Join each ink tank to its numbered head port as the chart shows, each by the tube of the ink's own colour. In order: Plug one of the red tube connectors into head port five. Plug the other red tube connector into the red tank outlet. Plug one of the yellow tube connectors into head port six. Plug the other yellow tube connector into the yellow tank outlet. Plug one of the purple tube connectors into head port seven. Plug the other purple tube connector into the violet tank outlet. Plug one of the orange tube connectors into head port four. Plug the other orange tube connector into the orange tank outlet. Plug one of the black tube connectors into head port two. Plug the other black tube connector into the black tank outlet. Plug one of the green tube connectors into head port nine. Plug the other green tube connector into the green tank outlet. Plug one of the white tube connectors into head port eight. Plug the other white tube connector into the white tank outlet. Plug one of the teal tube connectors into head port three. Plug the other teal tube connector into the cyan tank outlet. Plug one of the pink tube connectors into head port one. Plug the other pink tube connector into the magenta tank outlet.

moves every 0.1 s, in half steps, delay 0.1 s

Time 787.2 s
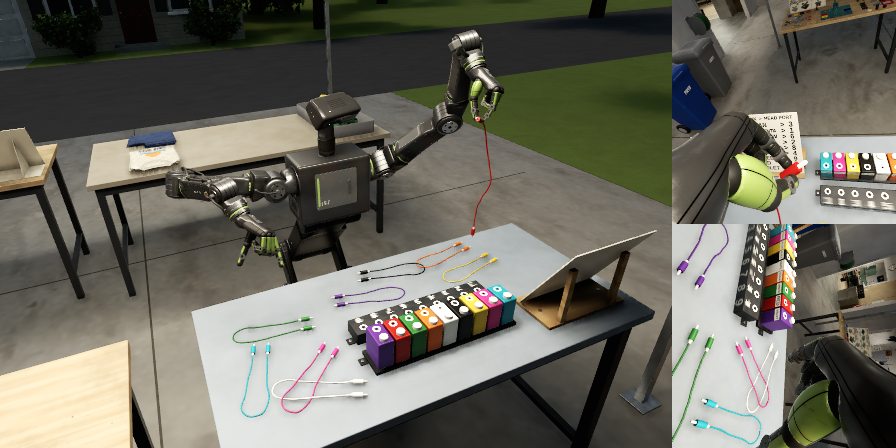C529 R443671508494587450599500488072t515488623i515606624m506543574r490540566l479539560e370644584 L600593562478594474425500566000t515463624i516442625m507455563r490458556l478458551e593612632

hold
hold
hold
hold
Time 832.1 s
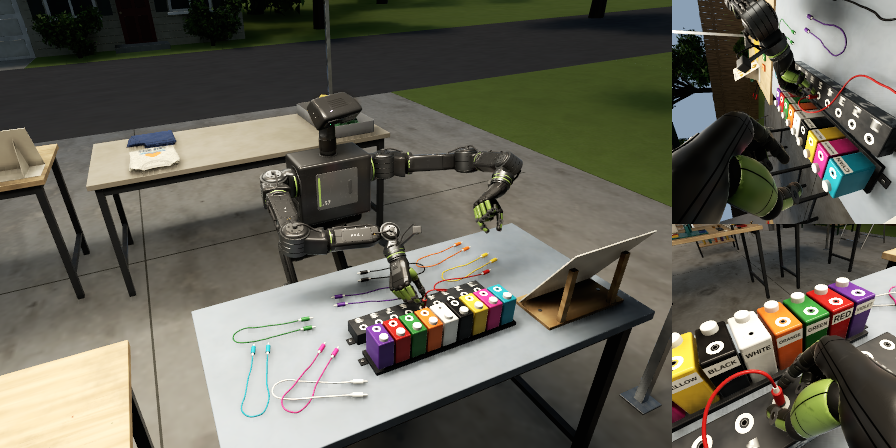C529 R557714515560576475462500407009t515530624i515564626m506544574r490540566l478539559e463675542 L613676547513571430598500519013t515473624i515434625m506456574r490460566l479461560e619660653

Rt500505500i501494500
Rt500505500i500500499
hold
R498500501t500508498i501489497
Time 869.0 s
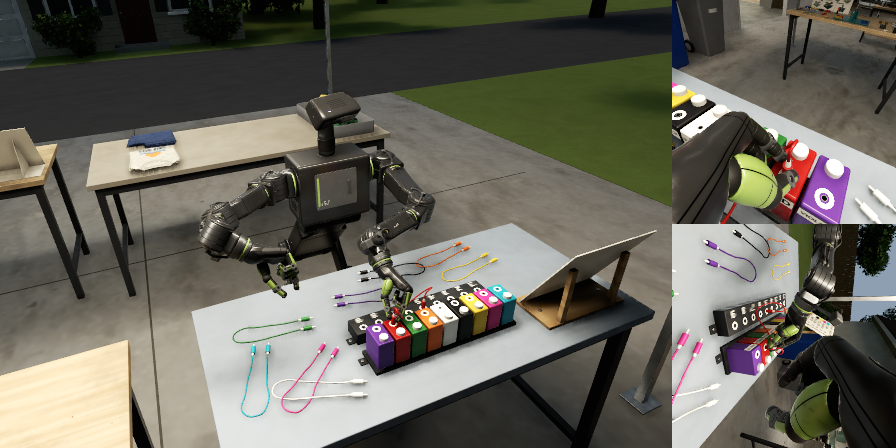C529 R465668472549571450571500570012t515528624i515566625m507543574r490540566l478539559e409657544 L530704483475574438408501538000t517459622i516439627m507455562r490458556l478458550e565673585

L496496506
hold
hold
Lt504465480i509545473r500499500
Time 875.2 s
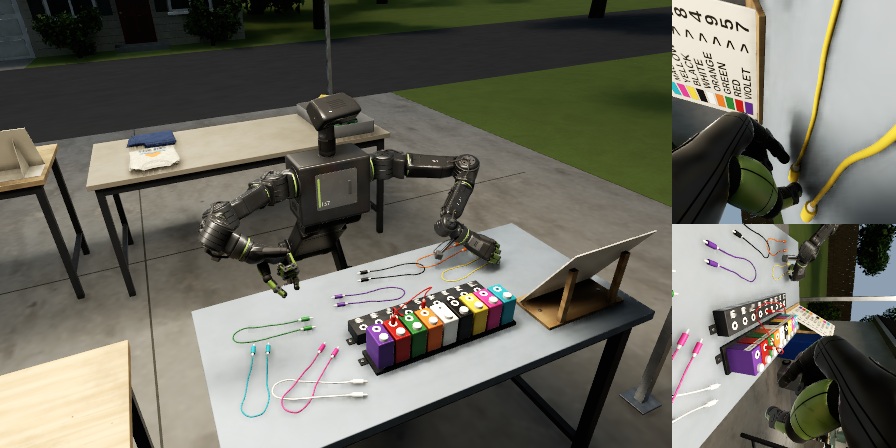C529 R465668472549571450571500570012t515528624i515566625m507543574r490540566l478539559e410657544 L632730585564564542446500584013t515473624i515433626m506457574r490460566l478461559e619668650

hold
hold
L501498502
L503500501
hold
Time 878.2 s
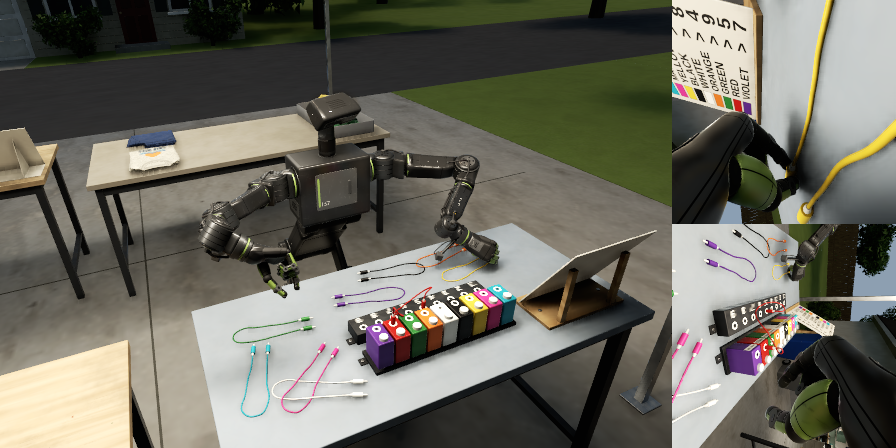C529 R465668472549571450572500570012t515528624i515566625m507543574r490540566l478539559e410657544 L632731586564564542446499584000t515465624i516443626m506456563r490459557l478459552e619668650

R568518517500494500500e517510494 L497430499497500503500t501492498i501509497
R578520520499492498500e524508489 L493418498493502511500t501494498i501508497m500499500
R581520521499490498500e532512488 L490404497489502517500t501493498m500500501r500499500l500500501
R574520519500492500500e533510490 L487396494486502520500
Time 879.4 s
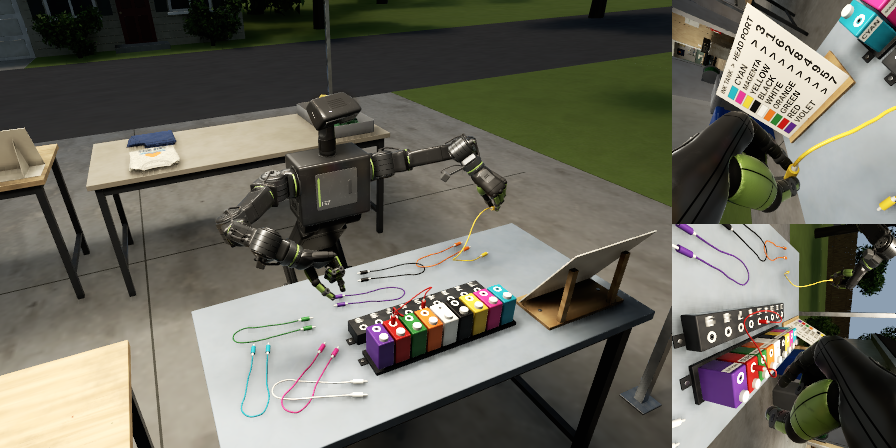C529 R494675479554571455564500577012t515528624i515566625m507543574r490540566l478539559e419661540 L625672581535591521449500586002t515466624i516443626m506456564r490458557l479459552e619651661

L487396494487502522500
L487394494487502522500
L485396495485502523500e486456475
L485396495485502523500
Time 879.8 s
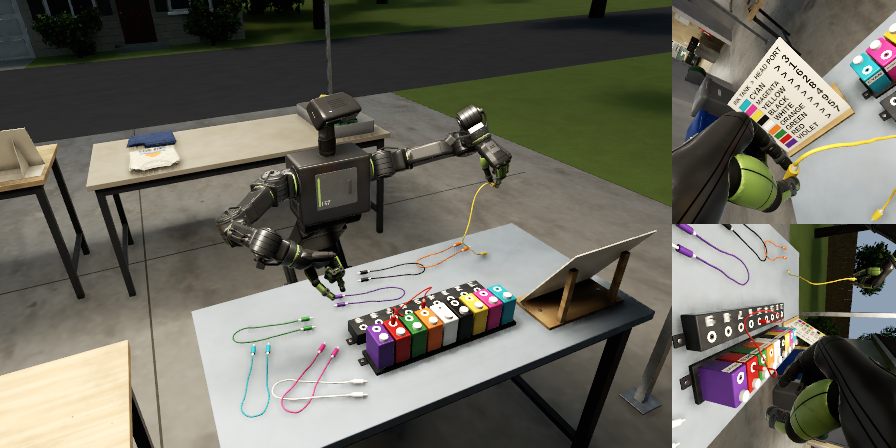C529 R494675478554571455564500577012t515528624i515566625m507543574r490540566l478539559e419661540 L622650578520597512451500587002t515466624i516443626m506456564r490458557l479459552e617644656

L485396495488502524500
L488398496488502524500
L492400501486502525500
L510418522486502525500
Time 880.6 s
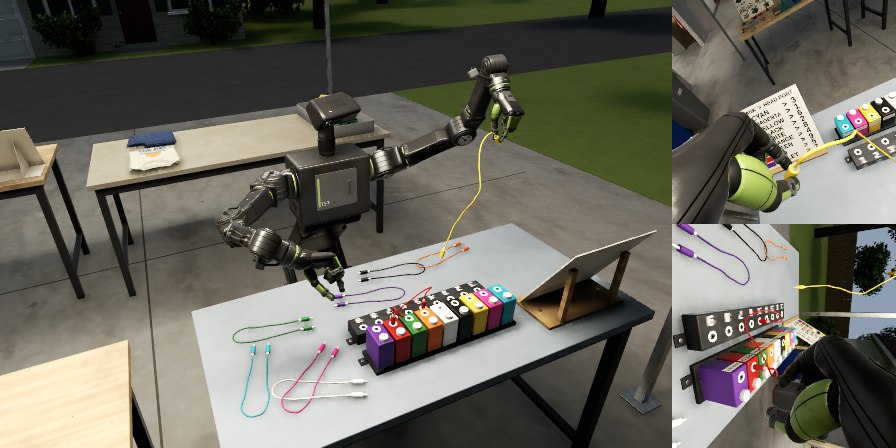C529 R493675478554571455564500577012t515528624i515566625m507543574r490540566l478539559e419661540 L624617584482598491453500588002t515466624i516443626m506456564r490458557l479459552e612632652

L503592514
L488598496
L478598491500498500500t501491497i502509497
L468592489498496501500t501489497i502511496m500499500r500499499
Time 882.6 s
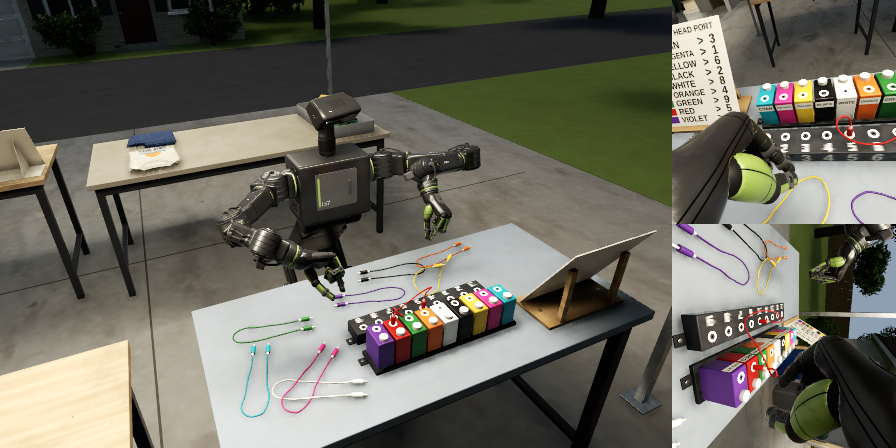C529 R493676478554571455564500577012t515528624i515566625m507543574r490540566l478539559e419661540 L569688558472592472429500570000t515459624i517449625m506457572r490460564l479461558e618655645

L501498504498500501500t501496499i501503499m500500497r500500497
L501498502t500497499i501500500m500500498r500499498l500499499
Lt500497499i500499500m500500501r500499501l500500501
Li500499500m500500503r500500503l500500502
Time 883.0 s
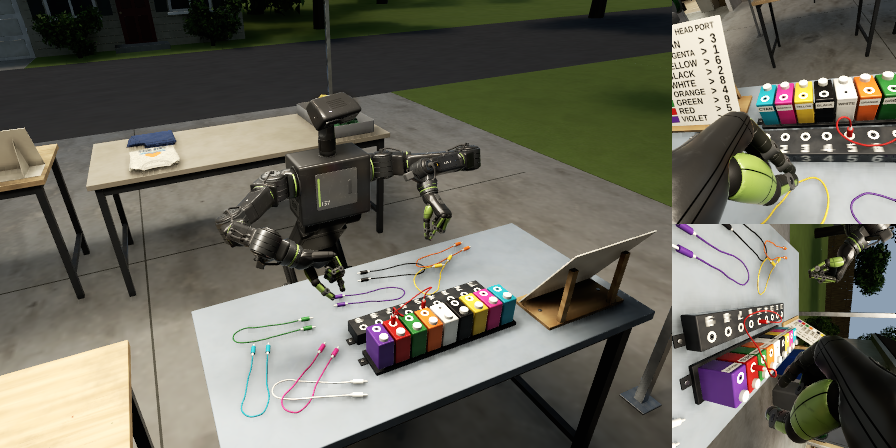C529 R494675479554571455564500577012t515528624i515566625m507543574r490540566l478539559e419661540 L569688558472592471429500570000t515461625i517450625m506457569r490460561l479461556e618655645

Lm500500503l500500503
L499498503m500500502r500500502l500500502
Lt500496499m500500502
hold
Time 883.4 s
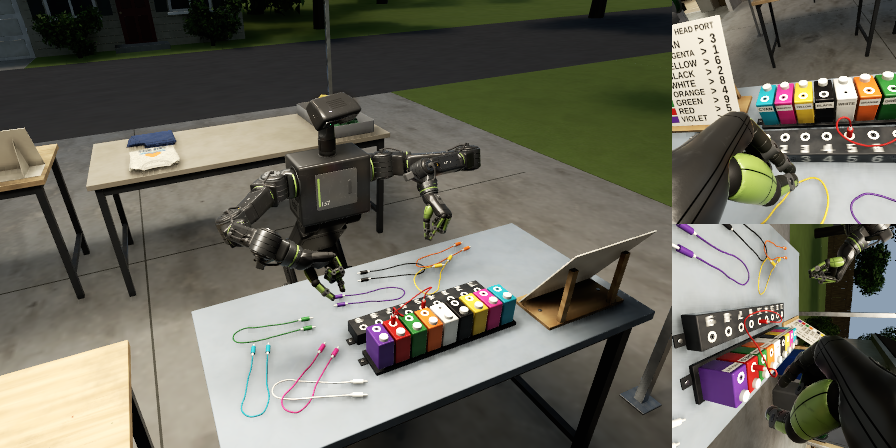C529 R494675478554571455564500577012t515528624i515566625m507543574r490540566l478539559e419661540 L569688558472592471429500570000t515462625i518450625m506457572r491460564l479461558e618655645

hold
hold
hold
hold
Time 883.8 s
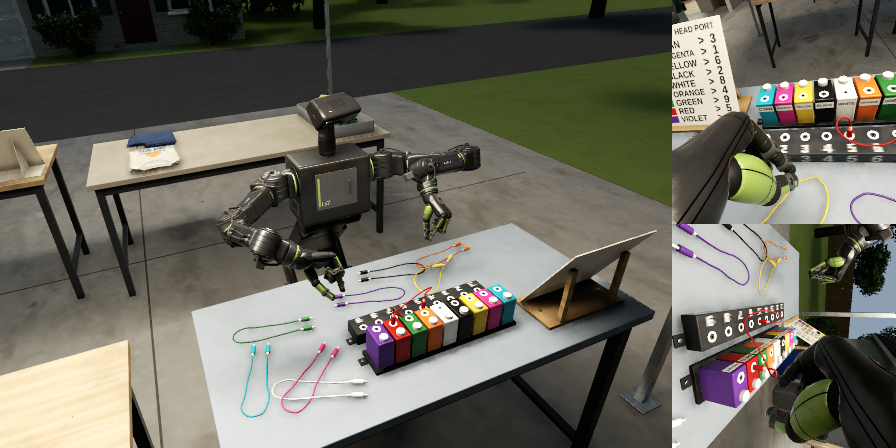C529 R494675478554571455564500577012t515528624i515566625m507543574r490540566l478539559e419661540 L569688558472592471429500570000t515462625i518450625m506457573r491460565l479461559e618655645

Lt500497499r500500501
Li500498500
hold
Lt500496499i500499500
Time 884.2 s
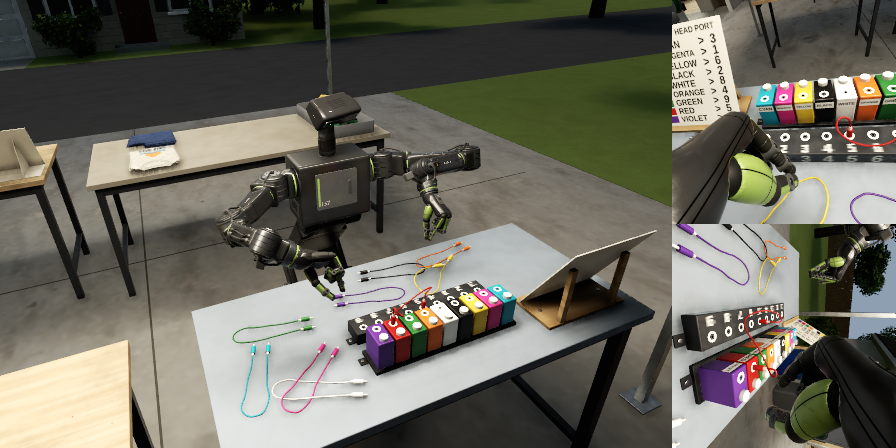C529 R494675478554571455564500577012t515528624i515566625m507543574r490540566l478539559e419661540 L569688558472592471429500570000t515462625i518450625m506457573r491460565l479461559e618655645

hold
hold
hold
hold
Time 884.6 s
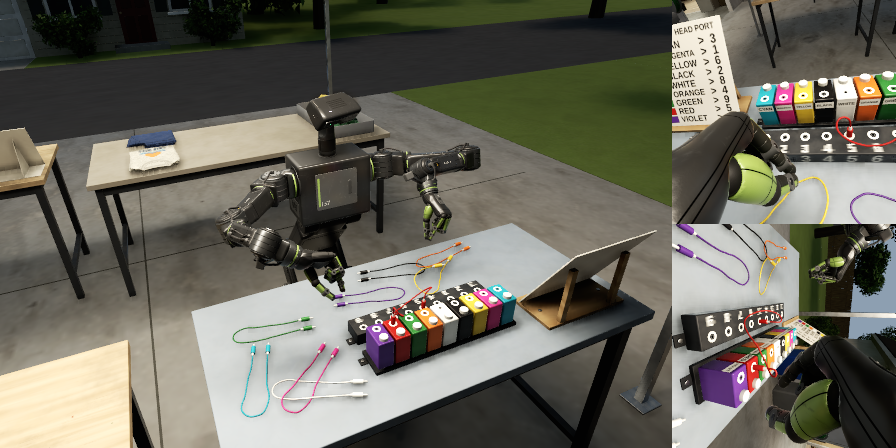C529 R494675478554571455564500577012t515528624i515566625m507543574r490540566l478539559e419661540 L569688558472592471429500570000t515462625i518450625m506457573r491460566l479461559e618655645

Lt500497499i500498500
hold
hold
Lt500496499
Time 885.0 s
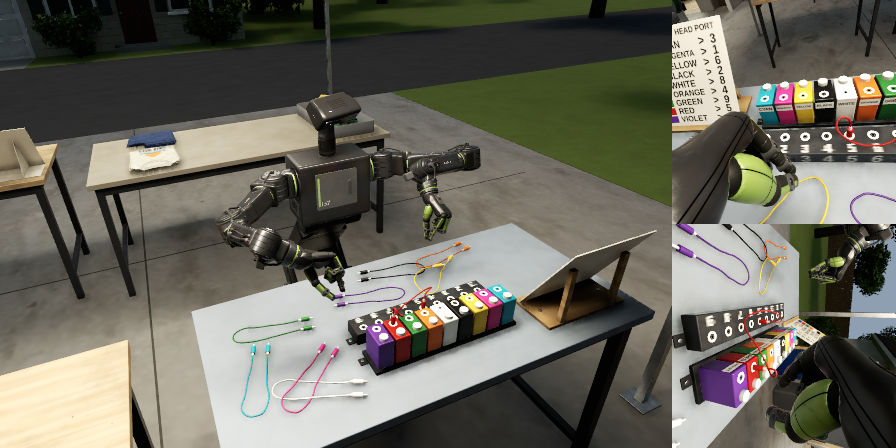C529 R494675478554571455564500577012t515528624i515566625m507543574r490540566l478539559e419661540 L569688558472592471429500570000t515462625i518450625m506457573r491460566l479461559e618655645

hold
Lr499500499
hold
Lt500497499
hold
hold
hold
Lt500496499i500499500
Lm500500499
hold
hold
Lt500497499
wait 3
Lt500496499
hold
hold
Li500498500
hold
hold
Lt500500499i500495501
Lt500507500i499488502m500500501r500500501
Lt500512499i498480502m500500502l500500501
Lt500512500i497483500
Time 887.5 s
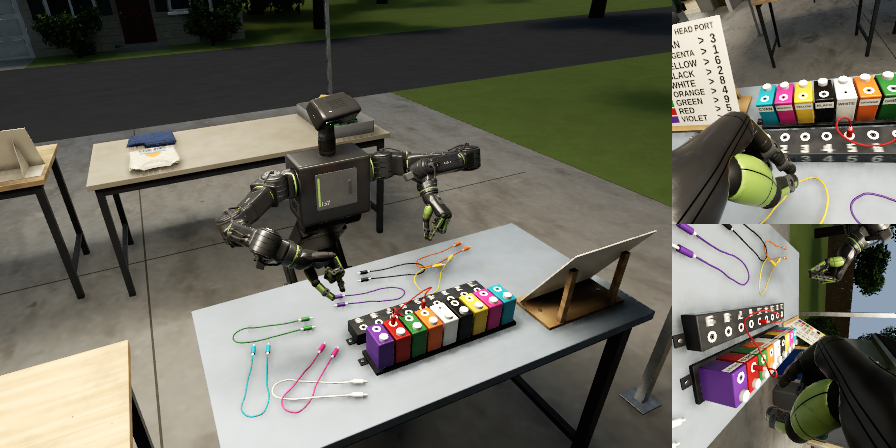C529 R494675478554571455564500577012t515528624i515566625m507543574r490540566l478539559e419661540 L569688558472592471429500570000t514463624i518448626m506457573r490460565l479461559e618655645

Lt500507500i498491498
hold
hold
Lt500499500
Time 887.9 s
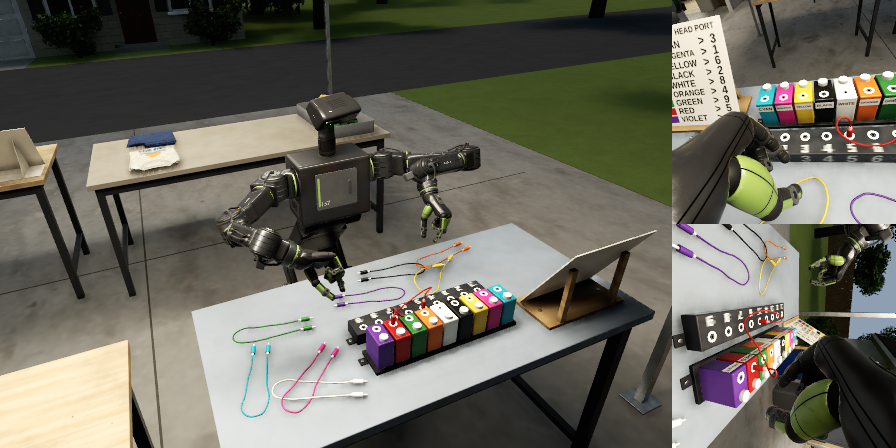C529 R494675478554571455564500577012t515528624i515566625m507543574r490540566l478539559e419661540 L569688558472592471429500570015t514475624i515432626m506457575r490460566l479461560e618655645

hold
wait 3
L506488511500502500500
L516476520500504500500
L516466530503508497500
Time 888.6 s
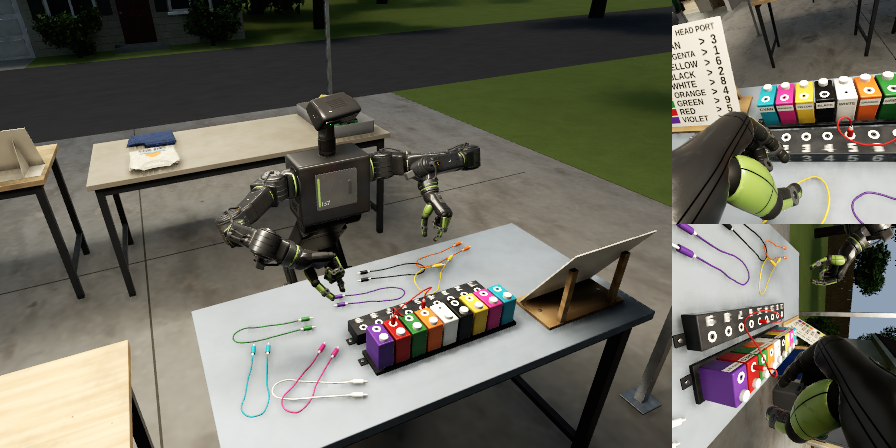C529 R494676478554571455564500577012t515528624i515566625m507543574r490540566l478539559e419661540 L570686559471592472430500571014t514474624i515432626m506457575r490460566l479461560e618655646

L510460539507510491500
L500458545513512484500
L487462545519516478500
L486474542519522478500
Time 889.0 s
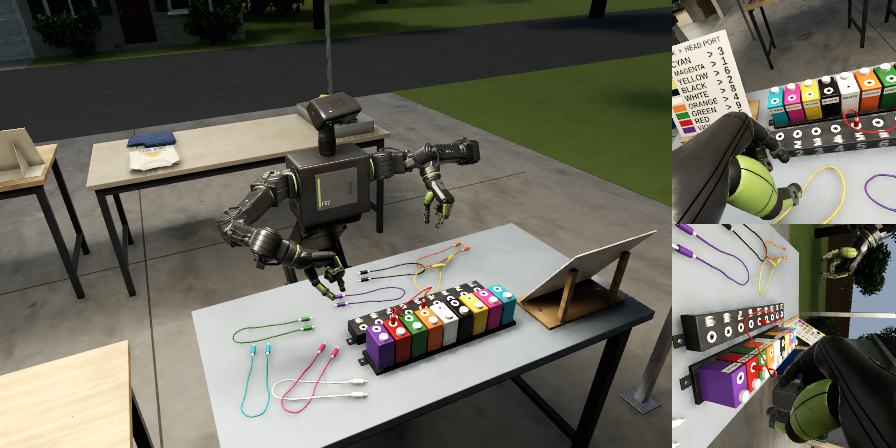C529 R494675479554571455564500577012t515528624i515566625m507543574r490540566l478539559e419661540 L572678568478596481435500576014t514474624i515432626m506457575r490460566l479461560e618652651

L492486535514526482500
L504502526510530486500t501499500
L511516517505534490500
L515524511502536495500
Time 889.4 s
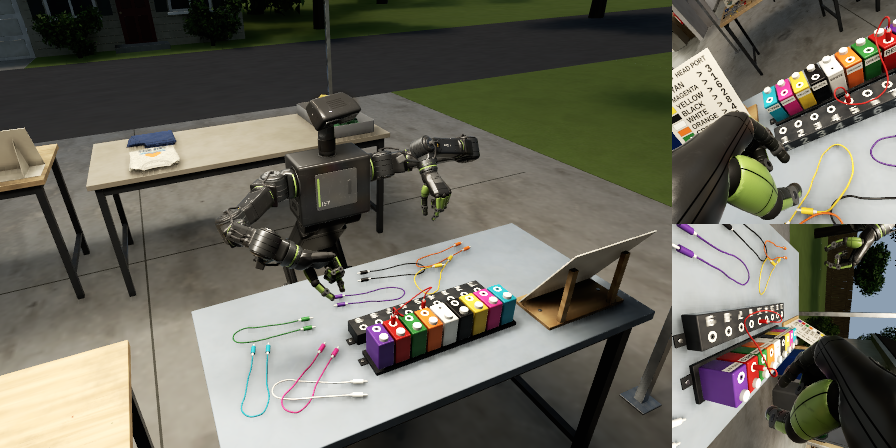C529 R493675478554571455564500577012t515528624i515566625m507543574r490540566l478539559e419661540 L571677575488599493453500588013t515473624i515432626m506457575r490460566l479461560e618650652

L516526509502536495500
L514526510502536493500
L512524510500536494500
L514524510500536494500
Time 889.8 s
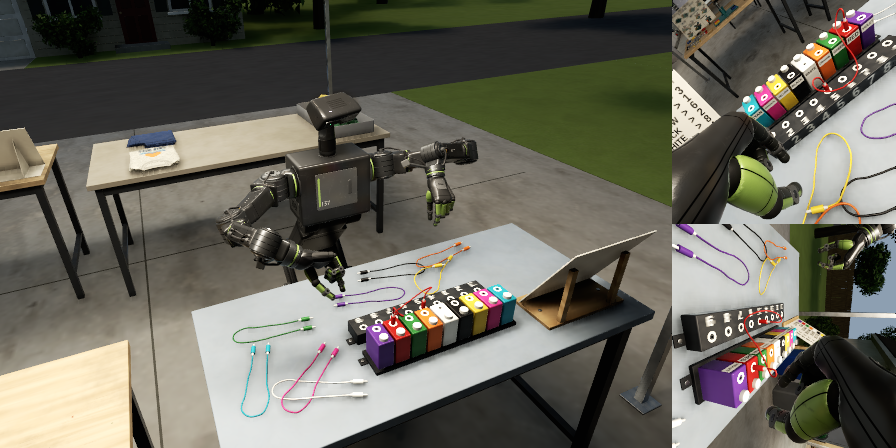C529 R494675478554571455564500577012t515528624i515566625m507543574r490540566l478539559e419661540 L575683577491600498479500598013t515473624i515432626m506457575r490460566l479461560e619655660

L515524511500536494500
L515526511500536494500
L514526510500536494500
L512524510500536494500
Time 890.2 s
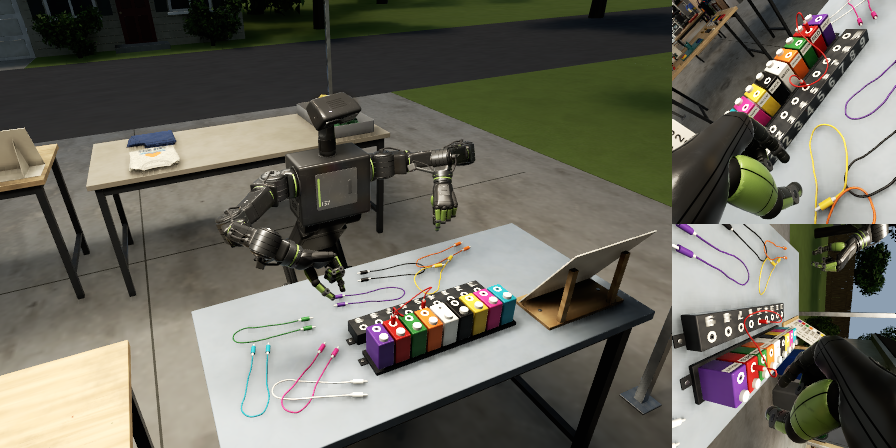C529 R494675478554571455564500577012t515528624i515566625m507543574r490540566l478539559e419661540 L578689579495600500506500600013t515473624i515432626m506457575r490460566l479461560e619659667

L513524512500536494500
L513524512498536494500
L515526511498536494500
L512526510498536494500
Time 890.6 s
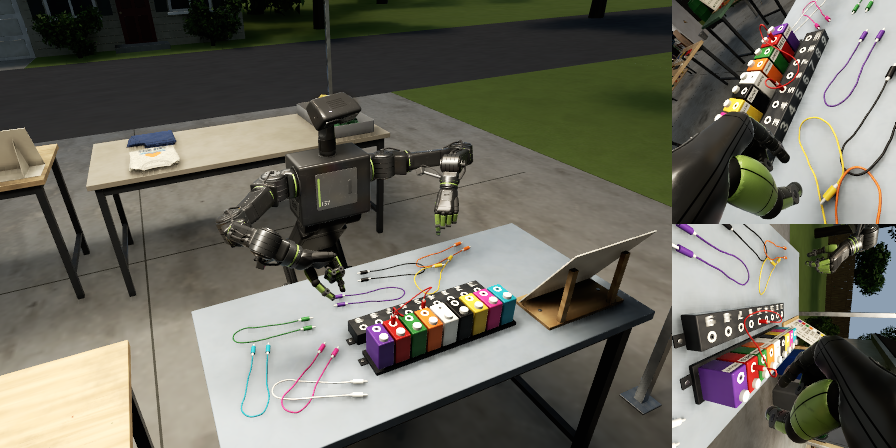C529 R494675478554571455564500577012t515528624i515566625m507543574r490540566l478539559e419661540 L582695581499600500533500594013t515473624i515432626m506457575r490460566l479461560e619662672

L512526510498536494500
L515526511498536494500
L515524511496536495500
L513524512496536495500
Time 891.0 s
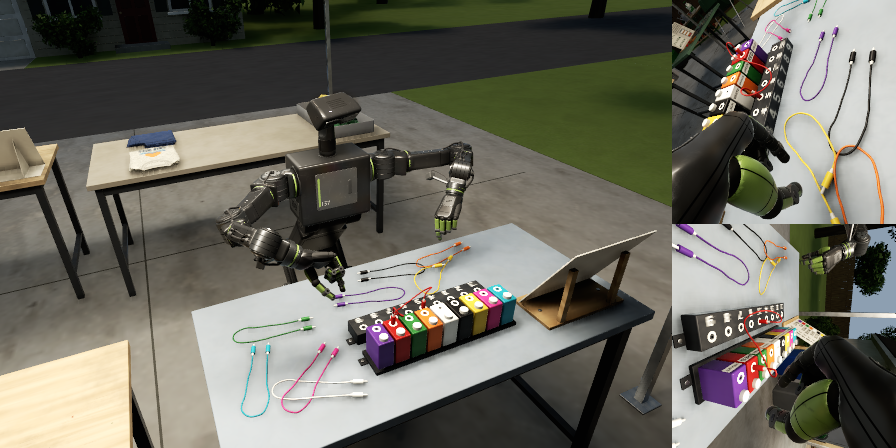C529 R494675478554571455564500577012t515528624i515566625m507543574r490540566l478539559e419661540 L585701583503600498558500582013t515473624i515432626m506457575r490460566l479461560e618663674

L513526512496536495500
L512534510496532495500
L510546509496526495500
L505552507499516496500
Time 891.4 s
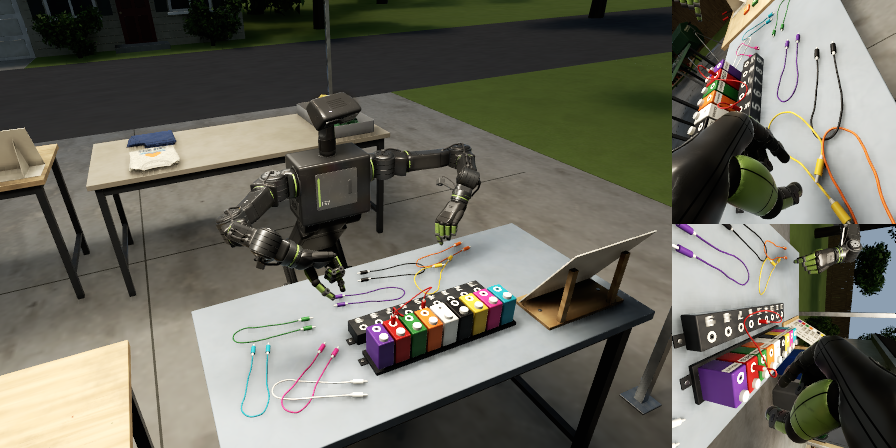C529 R494675478554571455564500577012t515528624i515566625m507543574r490540566l478539559e419661540 L588708585505600494576500565013t515473624i515432626m506457575r490460566l479461560e618665675

L501550504e502502499
L500532500e503500497
L498512501e502500499
hold
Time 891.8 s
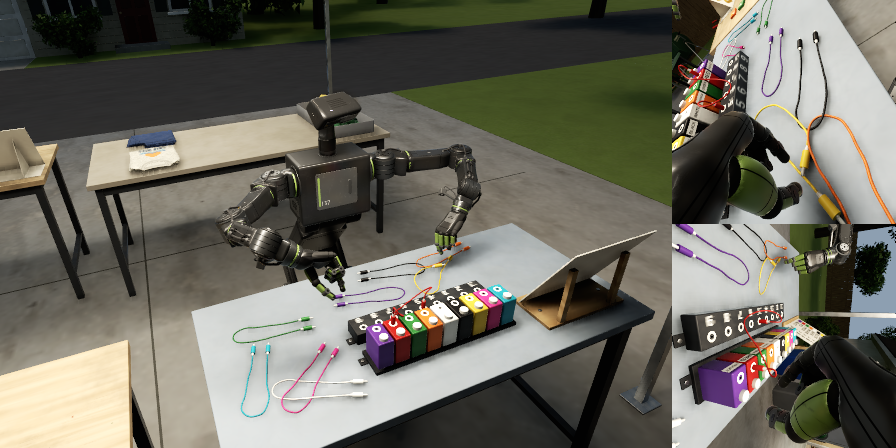C529 R494676478554571455564500577012t515528624i515566625m507543574r490540566l478539559e419661540 L589718585506600493579500561013t515473624i515432626m506457575r490460566l479461560e618665675

hold
hold
hold
L497504503t500496500i500504500
L495510504
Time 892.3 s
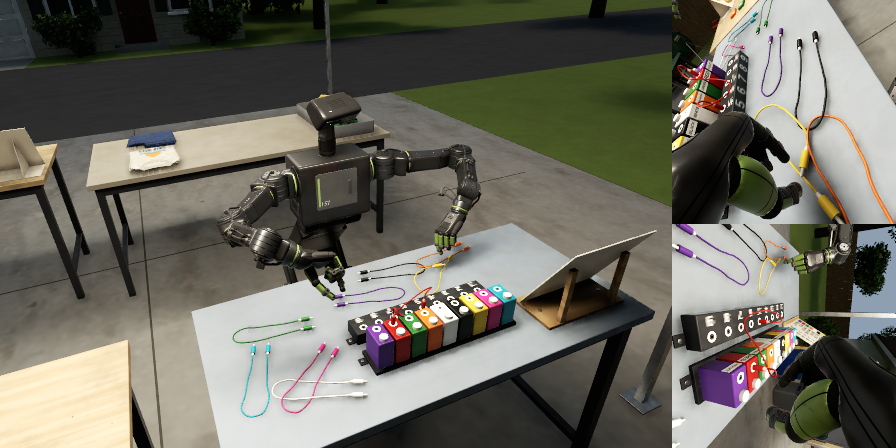C529 R494675478554571455564500577012t515528624i515566625m507543574r490540566l478539559e419661540 L589718586506600493579500561012t515472624i515433626m506457575r490460566l479461560e618666675

L495514504t500496500i500504500
L495514504t500496500i500504500
L498516505t499496500i500504500
L497518503t499496500i500504500
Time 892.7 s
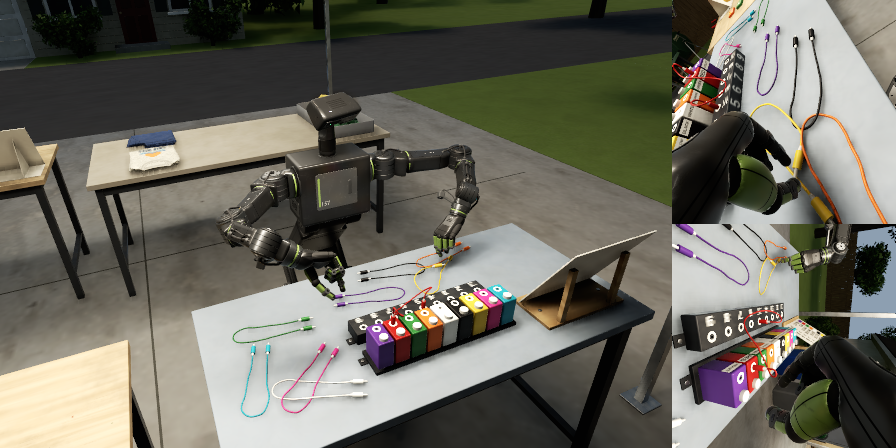C529 R494675478554571455564500577012t515528624i515566625m507543574r490540566l478539559e419661540 L588721586506600493579500561005t515467624i515438626m506457575r490460566l479461560e618666675

L498520501t500496500i501504500
L498520501t501497499i501503499m500500499
L499520503t501492497i501508497m500500498r500500498l500500498
L499520503t500498499i500502499m500500499r501500500l501500500
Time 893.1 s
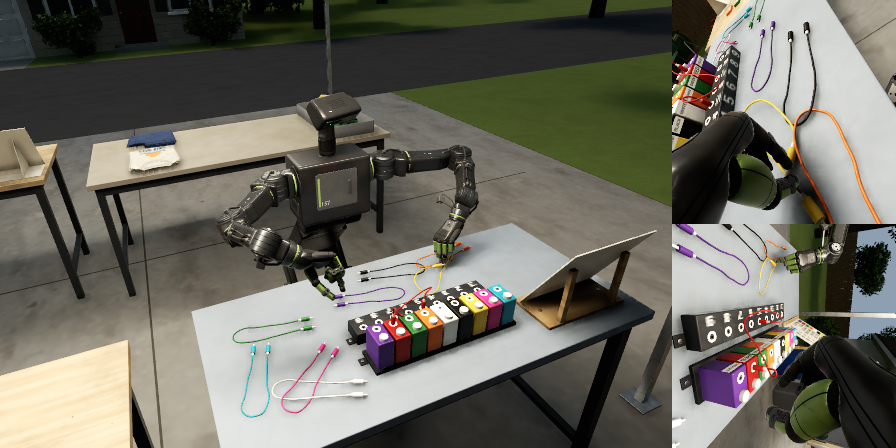C529 R494675478554571455564500577012t515528624i515566625m507543574r490540566l478539559e419661540 L588726586506600493579500561000t515462624i516443625m506457574r490460566l479461560e618667675

L499520503t500494498i501506498m500500498r500500499l500500499
L498518501t501490497i502510497m500500497r500500497l501500497
L498510501t501489496i502511496m500500497l501500497
Lt501494498i501507498m500500497r500500497l501499497
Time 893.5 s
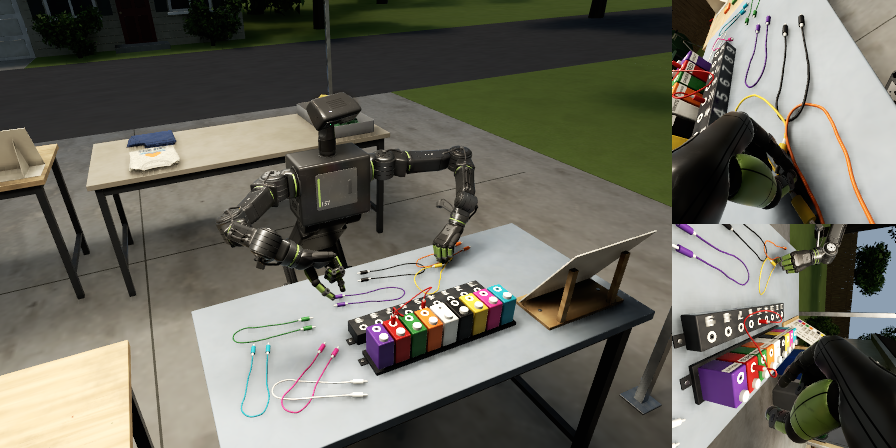C529 R494675478554571455564500577012t515528624i515566625m507543574r490540566l478539559e419661540 L588731587506600493579500561000t516458622i517447624m507457571r490460563l479461557e618668675

Lt501491497i501510496m500500497r500500497l500500498
Lm500500497l500500498
L499498503t500502501i500498501m500500505r500500505l500501504
L491496510t501496499i501504499m500500504r500500504l500500503
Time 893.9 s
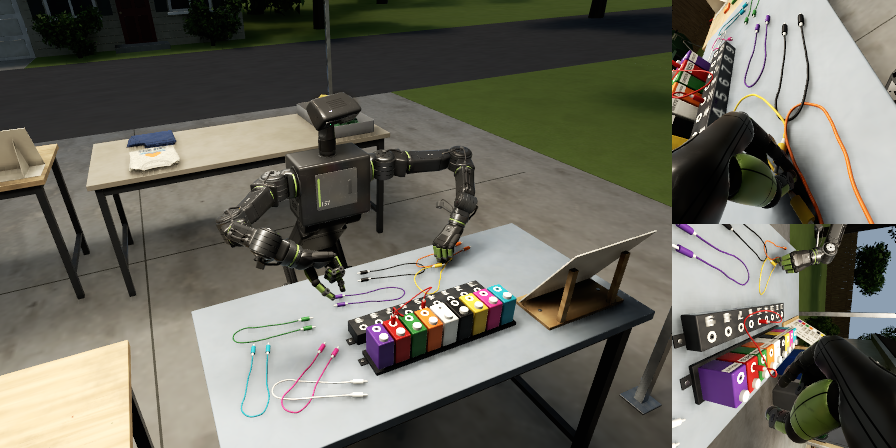C529 R494675478554571455564500577012t515528624i515566625m507543574r490540566l478539559e419661540 L588731586506600493579500561000t515458623i517448624m507457568r490460560l479460554e618668675

L483494517t500501500i500499500m500500505r500500505l500500504
L479496523t500503501i499497501l500500502
L477496524
L480490520
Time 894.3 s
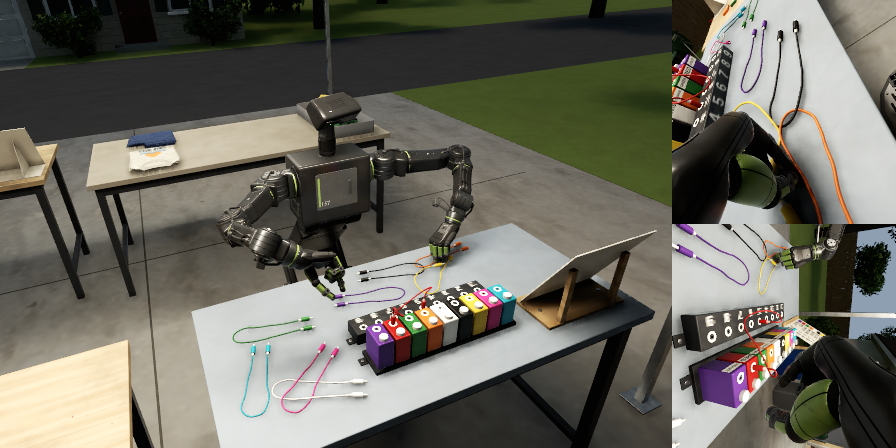C529 R494675479554571455564500577012t515528624i515566625m507543574r490540566l478539559e419661540 L584730590506600493579500561000t515461624i516445625m507457574r490460566l479461559e618667677

L485480516
L491464510
L495452504
L498450501
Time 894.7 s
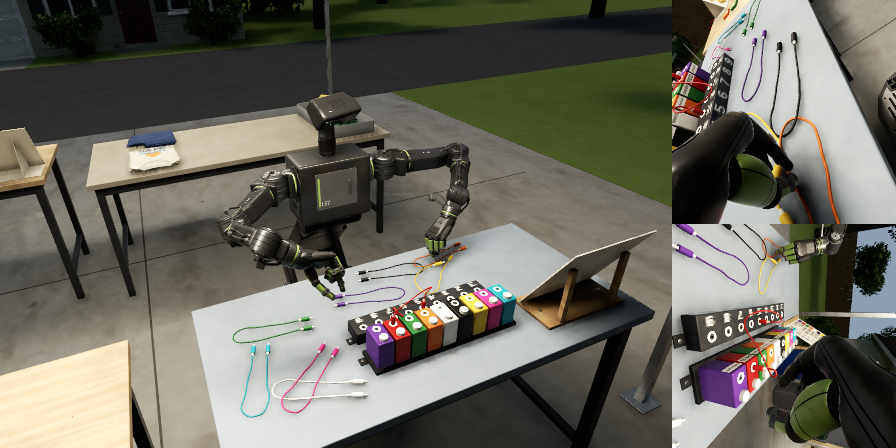C529 R494675478554571455564500577012t515528624i515566625m507543574r490540566l478539559e419661540 L582725593506600493579500561000t515462624i516444625m507457574r490460566l479461559e617666681

L498456501
L498472501
hold
L499498503
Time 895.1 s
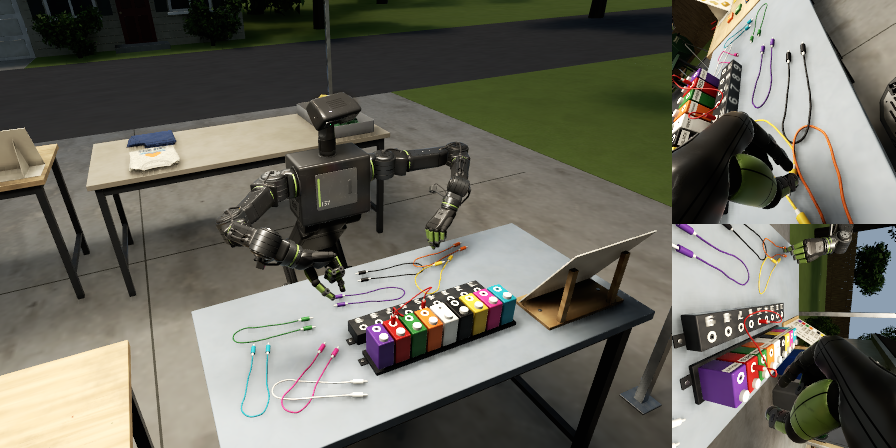C529 R494675478554571455564500577012t515528624i515566625m507543574r490540566l478539559e419661540 L582717593506600493579500561000t515462624i516444625m507457574r490460566l479461559e617665681

hold
hold
hold
L506496498497488497500t500511500i499490500
L516494496492476495500
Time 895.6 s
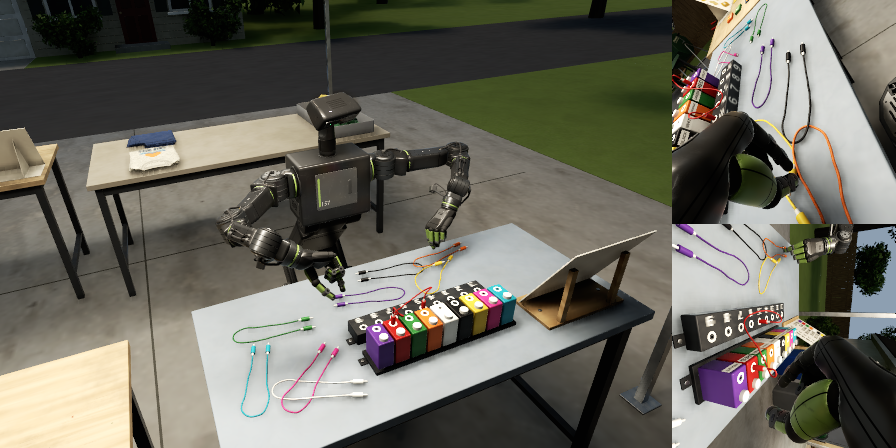C529 R494675478554571455564500577012t515528624i515566625m507543574r490540566l478539559e419661540 L582717593506600493578500562000t515462624i516444625m507457574r490460566l479461559e617665681

L520494497491470493500
L520494497493468492500
L521494494492466490500
L521494494492466490500
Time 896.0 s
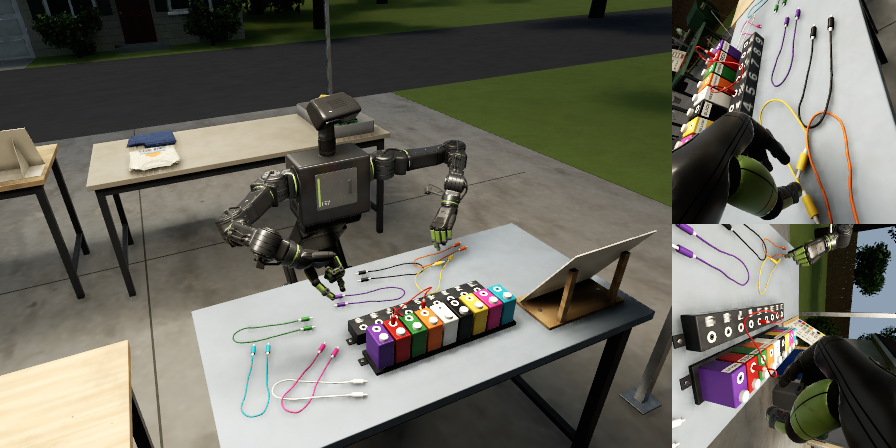C529 R494675479554571455564500577012t515528624i515566625m507543574r490540566l478539559e419661540 L587716591514599490562500578012t515473624i515434625m507457574r490460566l479461559e615665686

L521494494492466490500
L519494495493466488500
L519494493495466487500
L519494493496466489500
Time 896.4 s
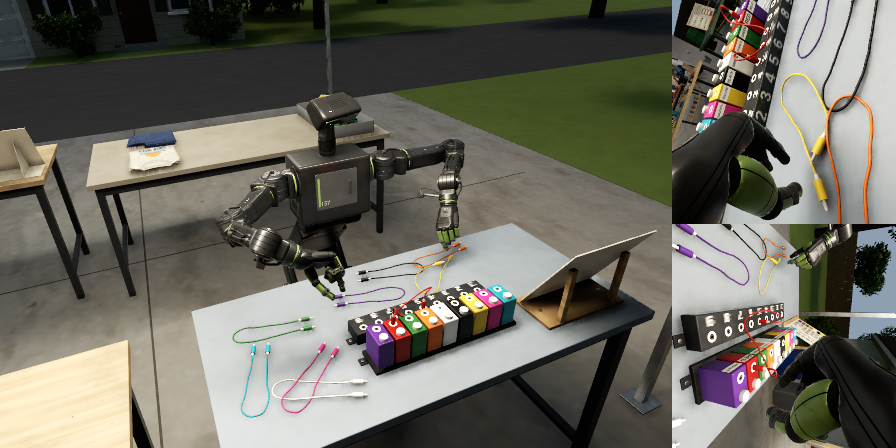C529 R494675479554571455564500577012t515528624i515566625m507543574r490540566l478539559e419661540 L592716590525596489540500592012t515473624i515434625m507457574r490460566l479461559e614664688

L521494492496464489500
L521494492497466486500
L521494492497466486500
L521494492498466488500
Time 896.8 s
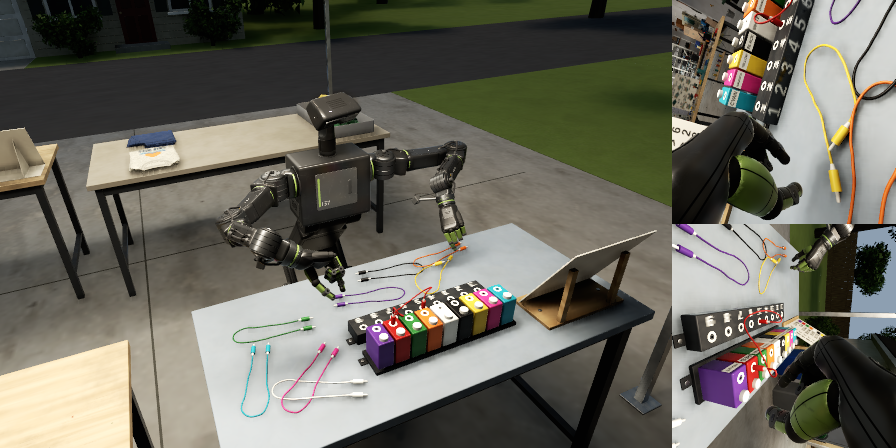C529 R494675478554571455564500577012t515528624i515566625m507543574r490540566l478539559e419661540 L597715588536593495515500599012t515473624i515434625m507457574r490460566l479461559e616665684

Re501500502 L521494492500466487500e511500455
L521494492501466487500e514500448
L522492492501466487500e510500443
L521494492502466489500
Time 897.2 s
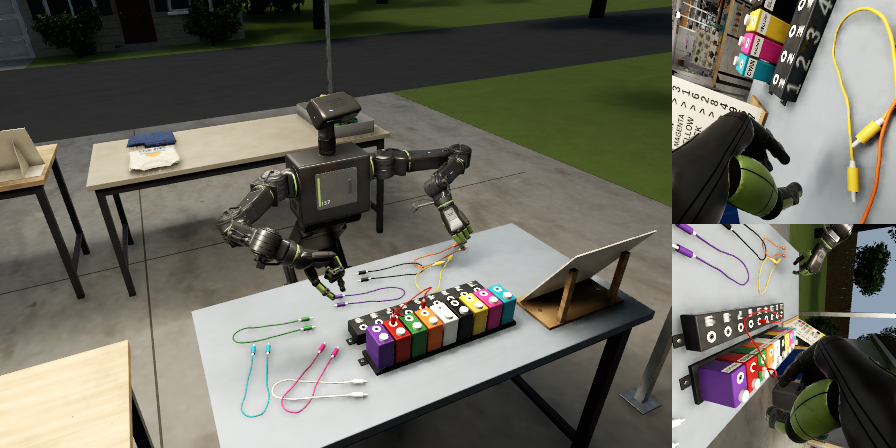C529 R494676478554571455564500577012t515528624i515566625m507543574r490540566l478539559e419661540 L603714586544590505489500599012t515473624i515434625m507457574r490460566l479461559e618665675

L521494492502466489500
L522494492504466488500
L522494490506466487500
L522494490506466487500
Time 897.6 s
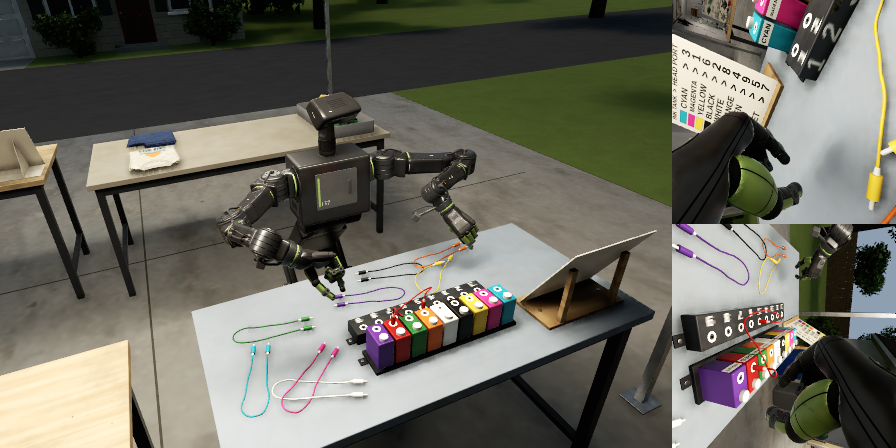C529 R494675478554571455564500577012t515528624i515566625m507543574r490540566l478539559e419661540 L608713584549585519463500593012t515473624i515434625m507457574r490460566l479461559e620666663

L522494492507466489500
L522494492507466489500
L522494490507466489500
L522496492508466488500
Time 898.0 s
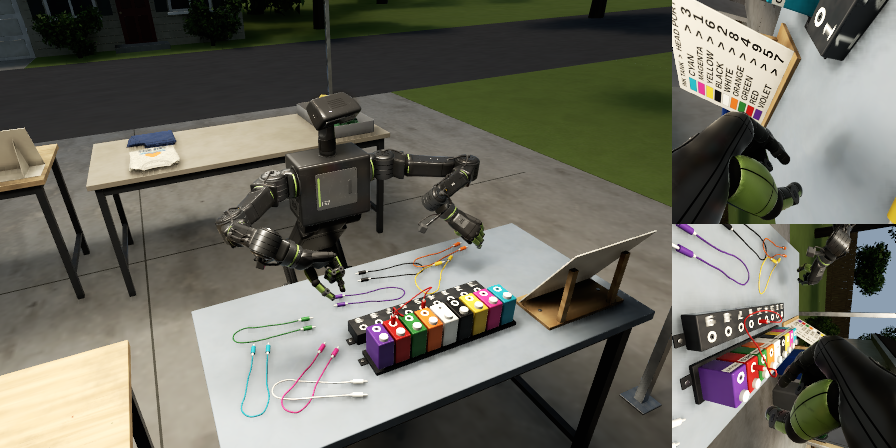C529 R494675478554571455564500577012t515528624i515566625m507543574r490540566l478539559e419661540 L614712583549580536441500581012t515473624i515434625m507457574r490460566l479461559e619667650

L524496491509466490500e490490446
Re506504498 L524496489510468492500e488466447
Re506502498 L522494492508470493500e485454448
L519492493506472493500e482452453
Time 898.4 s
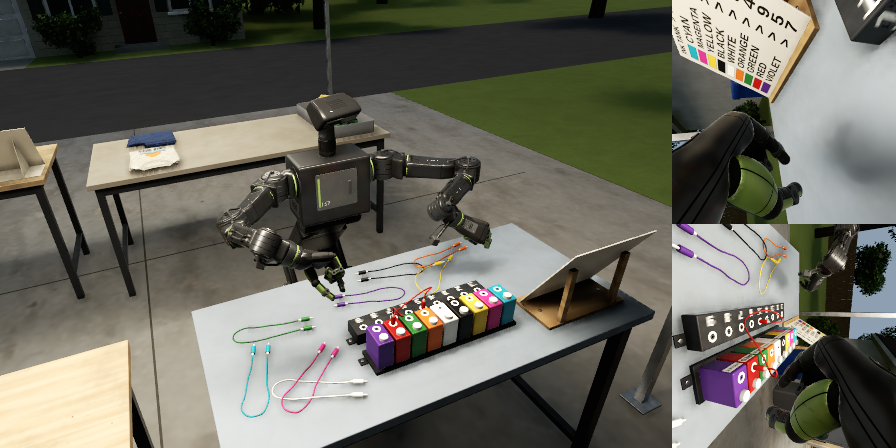C529 R494675478554571455564500577012t515528624i515566625m507543574r490540566l478539559e420662540 L619711581543573553422500563012t515473624i515434625m507457574r490460566l479461559e617665638

Re500492500 L512496498505484496500
hold
L499496503500500500500
hold
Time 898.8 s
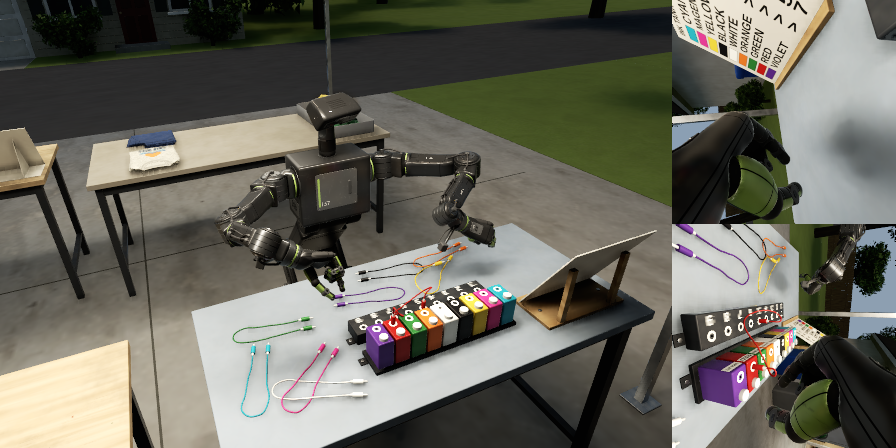C529 R494675478554571455564500577012t515528624i515566625m507543574r490540566l478539559e419661540 L621710580539570559416500555012t515473624i515434625m507457574r490460566l479461559e615658633

B499499500
B493493500
B483483499
B473473499
